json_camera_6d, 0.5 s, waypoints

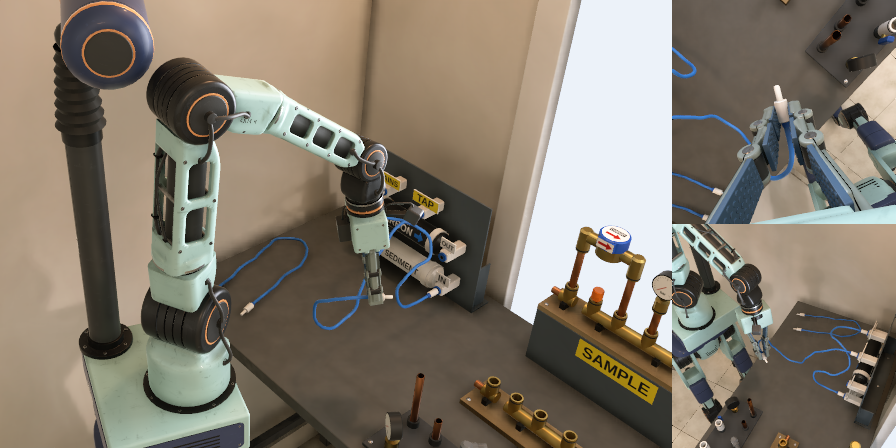R 68 119 1559, 11 81 57, 13 56 -82, 12. Base. Camera 1226, 6 -82 -56
{"arm": {"position": [0.068, 0.119, 1.559], "rotation": [0.986, -0.159, 0.042, 0.125, 0.561, -0.818], "gripper": 0.012}, "base": [0.000, 0.000, 0.000]}

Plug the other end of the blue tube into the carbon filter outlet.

{"arm": {"position": [0.174, 0.105, 1.704], "rotation": [0.805, -0.426, 0.414, 0.589, 0.484, -0.647], "gripper": 0.000}, "base": [0.000, 0.000, 0.000]}
